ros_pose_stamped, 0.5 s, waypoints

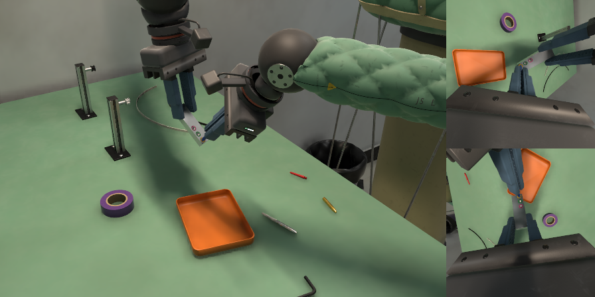R 748 -48 195, -4 15 -99, 97 26 0, 24. L 736 17 174, 17 -64 -75, -56 -69 46, 3. Camera 1158 562 563, -54 -66 -53, -77 64 -1
right_pose: {position: {x: 0.7481, y: -0.0481, z: 0.1953}, orientation: {x: -0.608, y: -0.790, z: -0.048, w: 0.064}}
right_gripper: {position: 0.0244}
left_pose: {position: {x: 0.7360, y: 0.0174, z: 0.1737}, orientation: {x: 0.902, y: -0.249, z: 0.177, w: 0.305}}
left_gripper: {position: 0.0030}

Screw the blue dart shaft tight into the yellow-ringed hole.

right_pose: {position: {x: 0.7478, y: -0.0475, z: 0.1957}, orientation: {x: -0.607, y: -0.791, z: -0.048, w: 0.065}}
right_gripper: {position: 0.0006}
left_pose: {position: {x: 0.7364, y: 0.0174, z: 0.1744}, orientation: {x: 0.619, y: -0.700, z: 0.318, w: 0.159}}
left_gripper: {position: 0.0003}
